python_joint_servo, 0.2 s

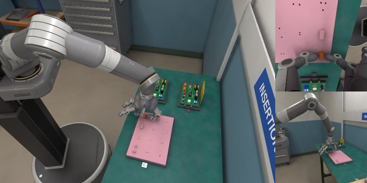R joints 44 60 41 99 142 -54 59, 589 -121 24, -5 2 -100, -93 35 6, 19, tips 0 -22 157, 30 124 157, 0 20 160, -30 125 157. Torso joints 815. Camera 539 -675 811, 2 69 -73, 100 -8 -4
arm.servo_j([0.767, 1.048, 0.721, 1.727, 2.478, -0.941, 1.027])
arm.gripper.move(0.019)
arm.move_thumb(0.000, -0.022, 0.157)
arm.move_index(0.030, 0.124, 0.157)
arm.move_middle(0.000, 0.020, 0.160)
arm.move_ring(-0.030, 0.125, 0.157)
torso.move(0.815)

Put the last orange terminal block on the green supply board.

arm.gripper.move(0.013)
arm.move_thumb(0.000, -0.016, 0.157)
arm.move_index(0.030, 0.125, 0.157)
arm.move_middle(0.000, 0.015, 0.160)
